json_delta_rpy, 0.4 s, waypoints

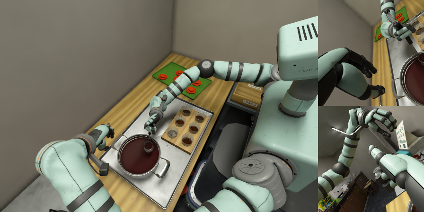R 406 220 256, -88 45 11, 47 87 15, 0, tips 54 80 67, 19 38 47, 4 38 45. L 521 358 308, 11 -14 -98, -37 91 -17, 27, tips 12 -19 105, 17 -58 105, 4 -59 105. Base. Camera 238 466 772, 36 -54 -76, -84 -54 -2

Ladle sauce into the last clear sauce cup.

{"right": {"position": {"x": 4.7, "y": -4.5, "z": 1.2}, "rotation": {"roll": -0.3, "pitch": 2.2, "yaw": 0.0}, "thumb": {"thumb_x": -0.3, "thumb_y": 0.1, "thumb_z": 0.1}, "index": {"index_x": -0.3, "index_y": 2.1, "index_z": 0.1}, "middle": {"middle_x": 0.0, "middle_y": 1.9, "middle_z": -0.4}}, "left": {"thumb": {"thumb_x": 0.0, "thumb_y": -0.1, "thumb_z": 0.0}, "index": {"index_x": -0.7, "index_y": 0.1, "index_z": -0.2}, "middle": {"middle_x": 0.0, "middle_y": -0.1, "middle_z": 0.0}}}
